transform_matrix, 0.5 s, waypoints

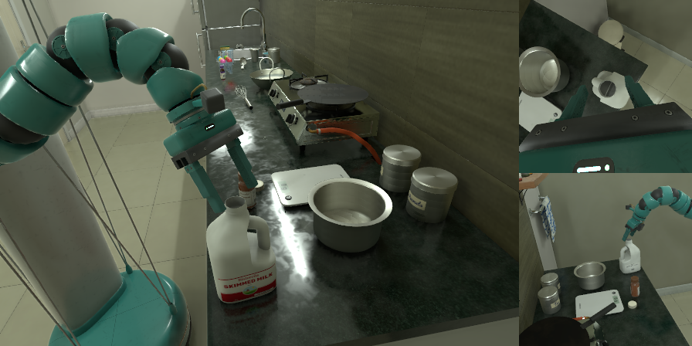R 708 -82 212, 49 -11 -86, -22 -97 -1, 67. Camera 928 -419 485, -39 76 -52, 91 42 -7
matrix: 0.841 -0.224 0.493 0.708 -0.197 -0.975 -0.106 -0.082 0.505 -0.008 -0.863 0.212; gripper: 0.067

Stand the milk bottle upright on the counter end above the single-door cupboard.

matrix: 0.784 0.048 0.619 0.695 -0.013 -0.995 0.095 -0.088 0.620 -0.083 -0.780 0.226; gripper: 0.089
